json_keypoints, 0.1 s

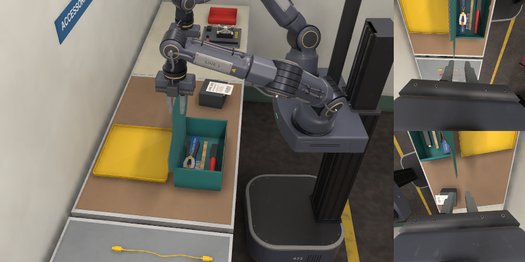R 545 -57 342, 0 0 -100, 98 -17 0, 26. L 557 353 401, 0 0 -100, -99 17 0, 25. Base. Camera 478 1338 1199, 1 -74 -67, -100 -1 0
{"right": {"points": [546.0, -56.1, 462.4, 522.8, -52.6, 342.5, 568.1, -60.5, 342.3]}, "left": {"points": [556.6, 353.2, 521.1, 534.6, 356.4, 401.0, 579.1, 348.9, 401.1]}, "base": [0.0, 0.0, 0.000]}

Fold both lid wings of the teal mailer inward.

{"right": {"points": [546.4, -58.6, 462.1, 523.2, -54.6, 342.2, 568.5, -62.6, 342.0]}, "left": {"points": [557.1, 350.7, 521.4, 535.0, 354.3, 401.4, 579.5, 346.7, 401.5]}, "base": [-6.1, 4.2, 0.043]}
